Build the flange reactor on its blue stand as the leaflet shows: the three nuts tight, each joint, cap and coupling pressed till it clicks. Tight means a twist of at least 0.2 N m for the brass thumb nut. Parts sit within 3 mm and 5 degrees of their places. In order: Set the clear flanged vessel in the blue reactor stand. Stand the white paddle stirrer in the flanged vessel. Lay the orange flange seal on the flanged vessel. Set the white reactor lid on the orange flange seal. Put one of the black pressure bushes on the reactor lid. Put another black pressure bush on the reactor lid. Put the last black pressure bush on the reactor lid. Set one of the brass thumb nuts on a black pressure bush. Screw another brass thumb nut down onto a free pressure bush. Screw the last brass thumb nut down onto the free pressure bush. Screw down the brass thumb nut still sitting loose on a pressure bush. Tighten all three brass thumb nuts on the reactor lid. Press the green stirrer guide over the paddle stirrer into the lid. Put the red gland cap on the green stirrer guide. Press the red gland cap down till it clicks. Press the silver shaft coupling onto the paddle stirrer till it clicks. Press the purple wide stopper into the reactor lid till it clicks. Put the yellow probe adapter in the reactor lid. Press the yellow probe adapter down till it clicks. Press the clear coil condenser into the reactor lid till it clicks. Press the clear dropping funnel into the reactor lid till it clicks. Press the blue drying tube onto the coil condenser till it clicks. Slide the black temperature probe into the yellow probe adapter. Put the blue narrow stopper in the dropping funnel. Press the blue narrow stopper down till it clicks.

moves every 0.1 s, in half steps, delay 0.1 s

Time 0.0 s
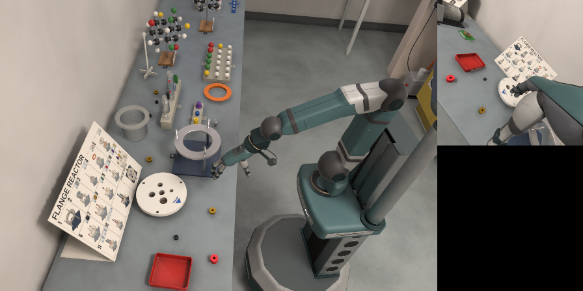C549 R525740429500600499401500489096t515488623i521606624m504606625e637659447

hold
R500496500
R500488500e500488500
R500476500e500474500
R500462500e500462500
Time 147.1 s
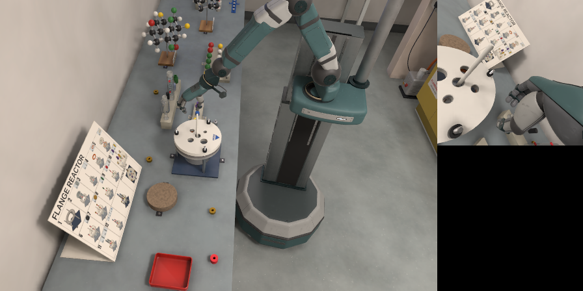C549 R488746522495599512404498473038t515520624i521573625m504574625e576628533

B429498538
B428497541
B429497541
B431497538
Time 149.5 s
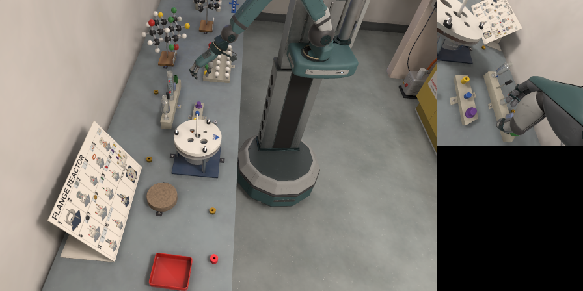C549 R492745582490598518408498460038t515520624i521573625m504574625e583629596

R428494582509506504500
R420496572509504504500
R417502561509500504500
R416512548509498504500
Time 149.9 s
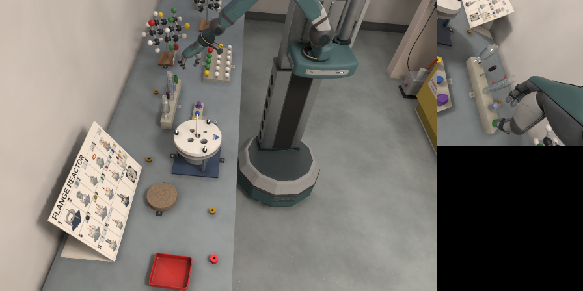C549 R476744596489596524407499463038t515520624i521573625m504574625e574635601

R417532536508498503500
R417552529508496503500
R420568520508496503500
R425576513505496503500
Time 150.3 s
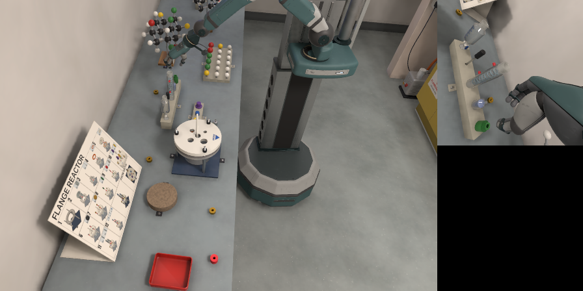C549 R459753603487595529408500460038t515520624i521573625m504574625e561649603

R428580508505496503500
R430580505505494503500
R432582501505494503500
R436578499505494503500
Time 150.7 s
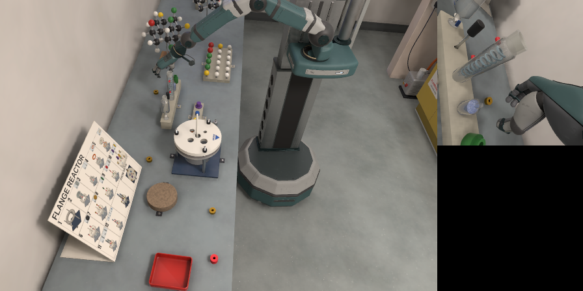C549 R444770604486594532410501457038t515520624i521573625m504574625e550670603

R449564498
R464546496503496502500
R483524496
hold
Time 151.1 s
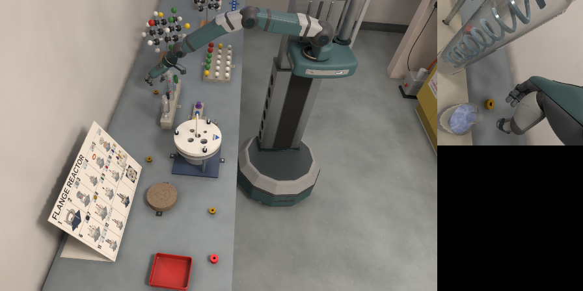C549 R436780604484593534411501455038t515520624i521573625m504574625e546686603

hold
hold
R499514490499500502500
R498528482499498502500
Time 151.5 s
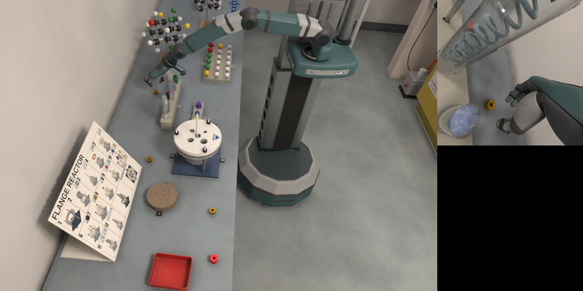C549 R436781604483593533411500455038t515520624i521573625m504574625e545687603

R499542480
R498546482
R500542488499498502500
R502534494
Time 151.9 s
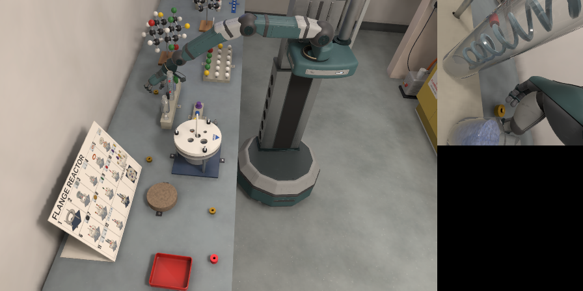C549 R435790600482593533411500454038t515520624i521573625m504574625e545695601

R501518498
R500508500500500500500
hold
Ri500501501
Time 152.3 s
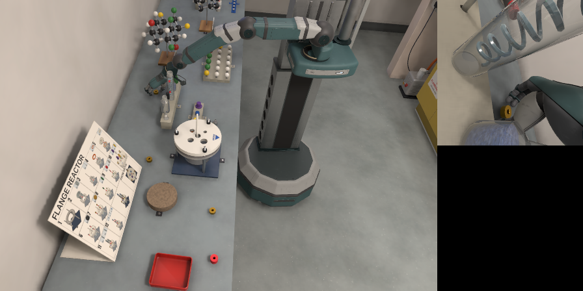C549 R435792600482593533412499453038t515520624i521572625m504574625e544697601

Rt500506500i500497501m500495500
hold
Rt500506500i500495500m500495500
Rt500505500i500494500m500495500
Rt500505500i500494500m500495500
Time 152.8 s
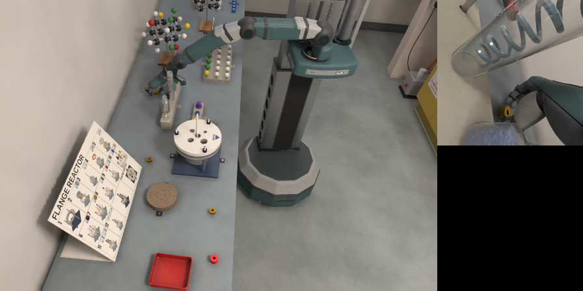C549 R435792600481593533412499453028t515526625i521570626m504569625e544696601

Rt500505500i501494500m500495500
Rt500505500i501493499m500495500
Rt500499500i501492500m501500500
Ri500493499
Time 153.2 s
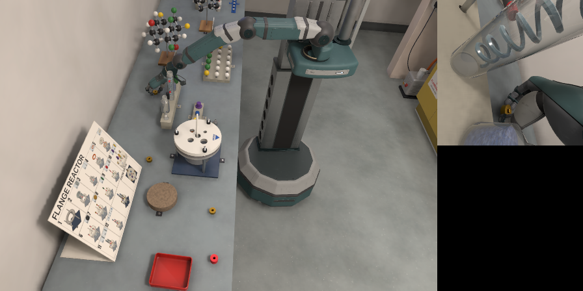C549 R435791600481593533411499453021t515529625i521565626m504565626e544696601

Rt500507498i500496499m500497499
Rt501514496i499495497m500495498
Rt502518495i499493497m500494498
R502500501
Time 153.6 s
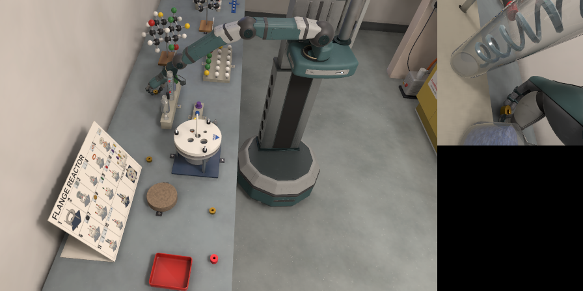C549 R435792600482593533411499453019t515530624i521563625m504564625e544696601

R502480504t501515496
R504454505t501514496
R507432507t501513497i500492498
R512422508t500510498i500494499m500496499
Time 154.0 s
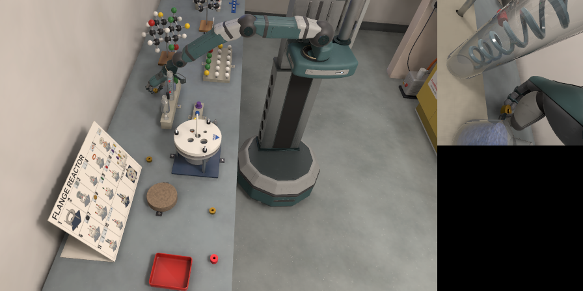C549 R436786600482593533411499453018t515530624i521563625m504564625e545688601

R508410498t500511497
R504398483500498500500t500510497
R502392468500496500500t500511497i500493498m501495498
R503396459501494498500
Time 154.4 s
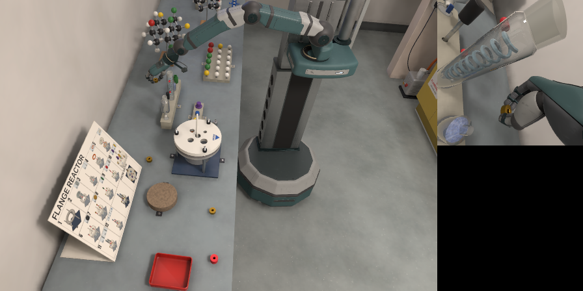C549 R437767599481593533412499453019t515530624i521564626m504565626e549673600

R504408443501492498500t500512497m501494498
R508422426500490500500t500513496i499492497
R511436409500486500500t501514496
R515450400501486498500
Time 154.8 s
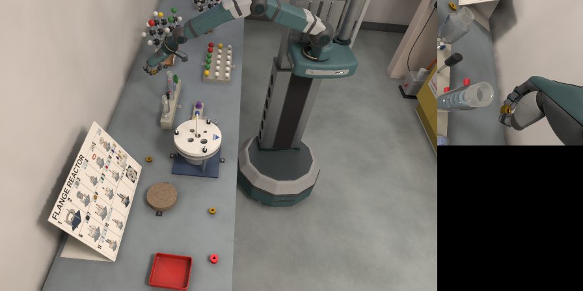C549 R438748586479593532415499447019t515530625i521563625m504564626e553663595

R519466393501484498500
R523476391500484500500t501512497i500493499
R527484389500484500500t500510497i500495499m500495498
R527486389500484500500
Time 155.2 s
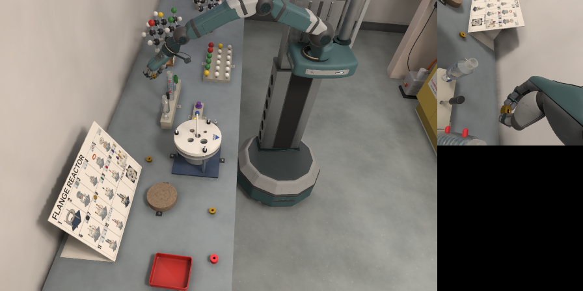C549 R443742564476593529422500437019t515530625i521563626m504565626e556660586

R529490390500484500500
R533496390500484500500
R538500391500484500500
R540504390500482500500
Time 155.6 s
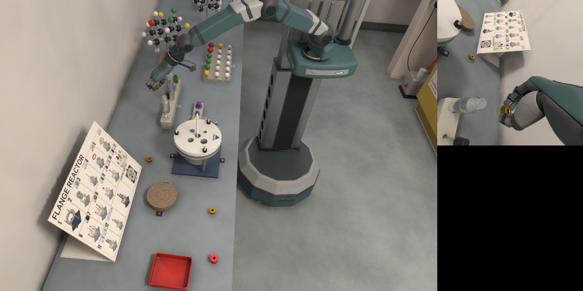C549 R449740542473593526430500428019t515530624i521563626m504564626e559660578

R544508392500482500500
R547510395500484500500
R551512397498484499500
R555512397500484500500
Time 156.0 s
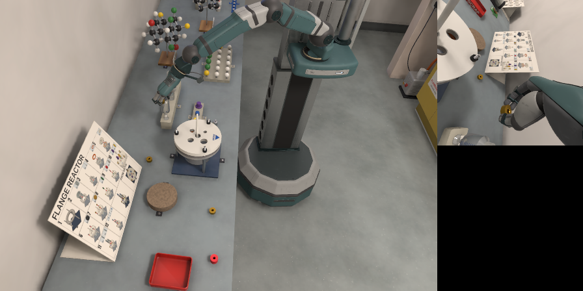C549 R456741523470593523438500421019t515530624i521563626m504564626e562660571

R557512401500484500500
R557512406500484500500
R547510424500486500500
R534508444500490500500
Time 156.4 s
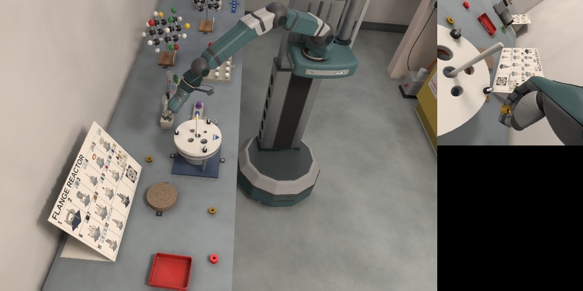C549 R469744501468593519449500414019t515530624i521563626m504564626e566661561

R519504472
R508502488
hold
hold
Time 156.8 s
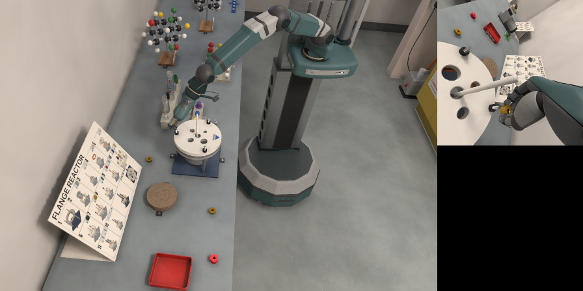C549 R472745495467593518452500412019t515530624i521563626m504564626e567662560

R502504494
R503512488500498500500
R502518489
R501520496
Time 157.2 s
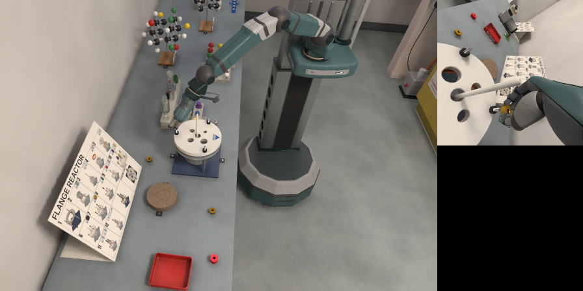C549 R473747494467593518453500412019t515530624i521563626m504564626e567664559

R500520500
R500520500
R498512499
hold
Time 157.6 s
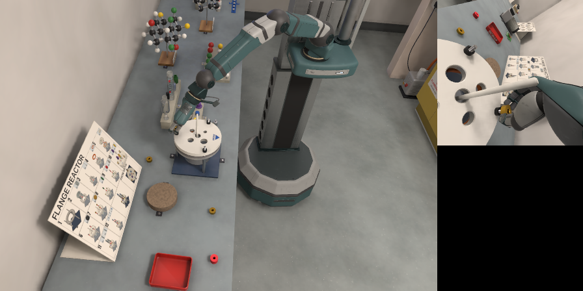C549 R473751493467593518453500412019t515530624i521563626m504564625e566665558

Rt501512497i499494498m500495498
Rt501514497i499493498
Rt501511497i500495498m500496498
Rt500504499i500498500m500499500
Rt500499500i500501500m500501500
R499500502t500497500i500504500m500504500
R499496502t500495500i500506500m500506500
R500480500t500491499i500511500m500509500
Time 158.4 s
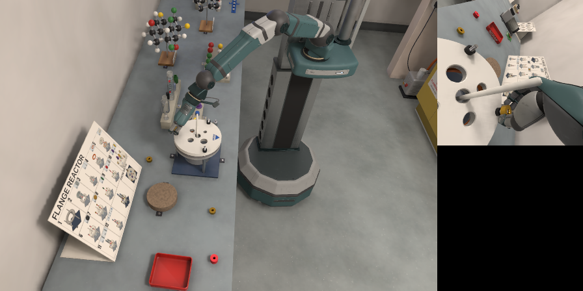C549 R473751493467593518453500412024t515527625i521565625m504566625e566665558

R502460501t500493500i500508500
R502450508500502500500t500496500i500504500m500504500
R503454521498504499500m500501500
R507468548497510498500
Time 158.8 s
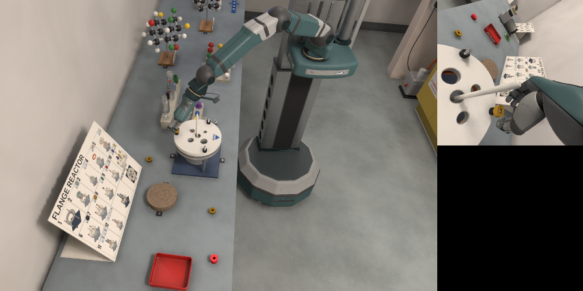C549 R473743495467593518452500412039t515520625i521574625m504574625e568660560

R511482574496516495500
R514490595494520494500
R515492605494522494500t500501500
R516492611494524494500
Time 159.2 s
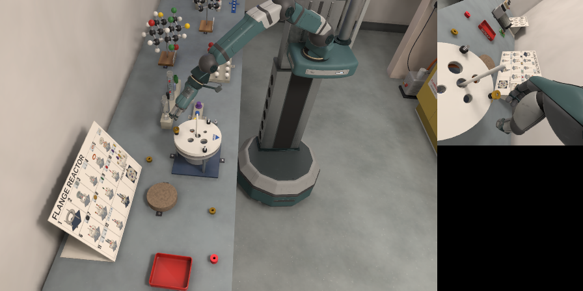C549 R475740510472594518442498418039t515520625i521574625m504574625e572648569

R515490612494526494500
R513490611494526494500
R512492606494524494500
R511494586496520495500
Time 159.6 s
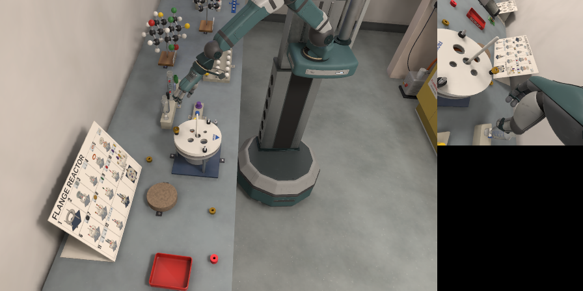C549 R479738533479596517429497430038t515520625i521574625m504574625e576639579

R509496563498516496500
R504498534499508497500
hold
R498500503
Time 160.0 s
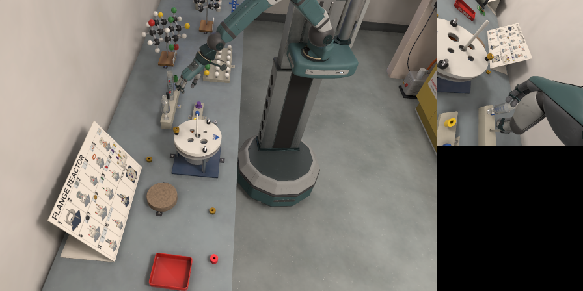C549 R481737543482597517422497437038t515521625i521574625m504574625e577636582

hold
hold
hold
B501500499
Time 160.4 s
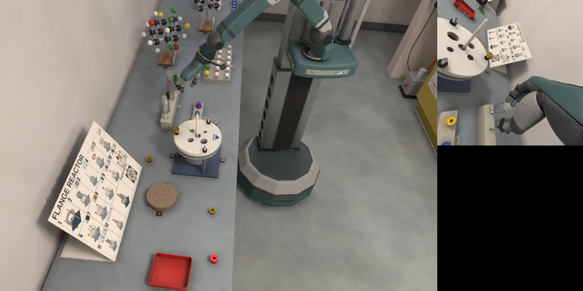C549 R480737544483597517422497437038t515521625i521574625m504574625e577636583

B505500498
B511500497
B517500495
B523500493
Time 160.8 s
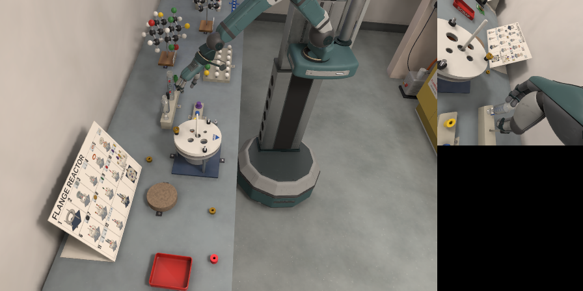C549 R480737541483597517422497437038t515521625i521574625m504574625e577636579

B529500491
B534500490
B539500488
B545499486
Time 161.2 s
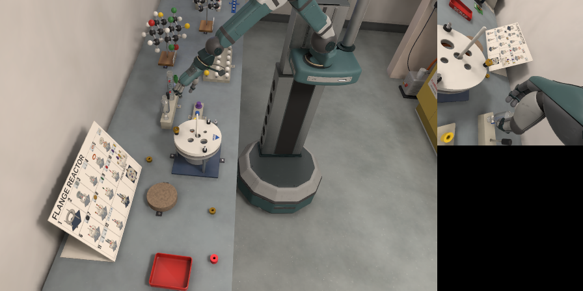C549 R478737532483597518420497440038t515521625i521574625m504574625e577636567

B550499485
B554499485
B558499484
B561499482
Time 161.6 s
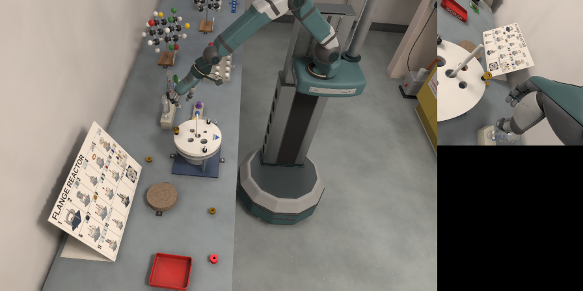C549 R475737517484597519418497443038t515521625i521574625m504574625e575636547

B565499481
B569499480
R500502500 B571499478
B573498478
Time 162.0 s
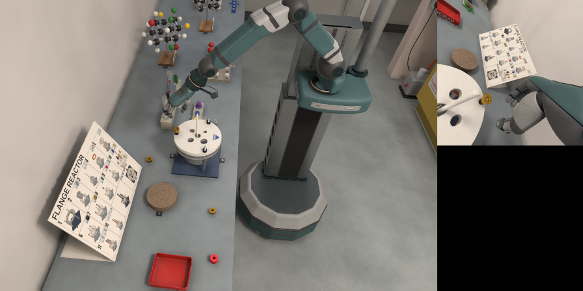C549 R471737497485597520414497448038t515521625i521574625m504574625e572636523

B575498477
B577498478
B578499479
B578498478
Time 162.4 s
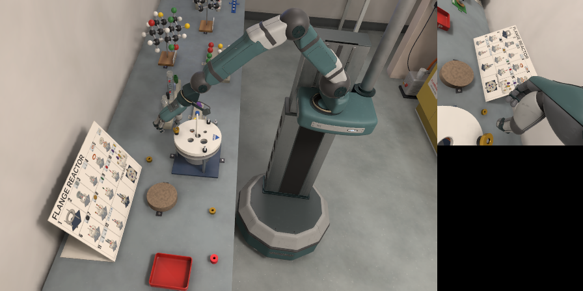C549 R464737476487597521411497454038t515521625i521574625m504574625e567636495

B577498477
B577498477
B576498479
B575498478
